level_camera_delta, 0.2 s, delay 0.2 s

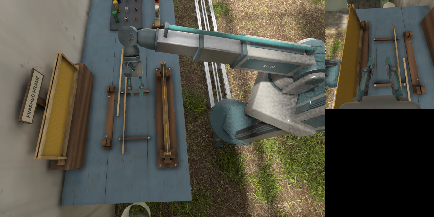R -126 610 276, 3 73 -68, -100 0 -4, 26. Base. Camera 792, -2 95 32, 100 2 0

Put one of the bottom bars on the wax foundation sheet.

R418583489502501500500 B500500500
